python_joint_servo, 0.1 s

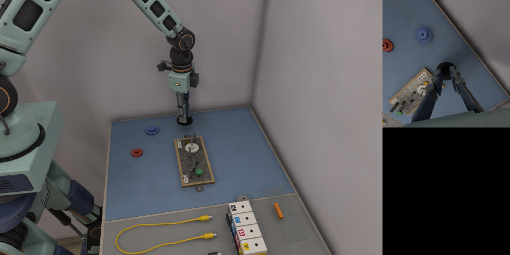R joints -32 42 -5 102 6 36 48, 471 240 893, 1 1 -100, 41 91 1, 21. Torso joints 412. Camera 411 -572 1515, 8 76 -64, 99 -12 -2
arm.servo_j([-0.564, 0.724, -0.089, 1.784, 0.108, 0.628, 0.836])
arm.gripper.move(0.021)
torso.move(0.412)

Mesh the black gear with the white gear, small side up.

arm.servo_j([-0.569, 0.679, -0.133, 1.811, 0.140, 0.656, 0.929])
arm.gripper.move(0.012)
